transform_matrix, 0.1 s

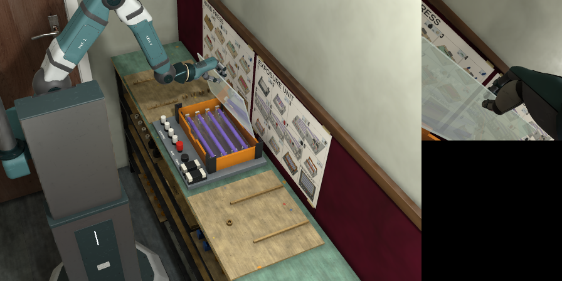R 68 -585 1141, -1 -63 -78, -1 -78 63, 1, tips 15 32 124, 22 47 124, 7 48 125. Base. Camera -1280 77 2225, 66 -31 -68, -42 -91 0
matrix: 1.000 -0.013 -0.006 0.068 -0.014 -0.777 -0.630 -0.585 0.003 0.630 -0.777 1.141; gripper: 0.001; thumb: 0.015 0.032 0.124; index: 0.022 0.047 0.124; middle: 0.007 0.048 0.125
base: 0.000 0.000 0.000

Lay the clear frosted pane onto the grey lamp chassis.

matrix: 1.000 -0.013 -0.006 0.068 -0.014 -0.775 -0.632 -0.584 0.004 0.632 -0.775 1.143; gripper: 0.000; thumb: 0.018 0.047 0.119; index: 0.020 0.040 0.121; middle: 0.006 0.042 0.121
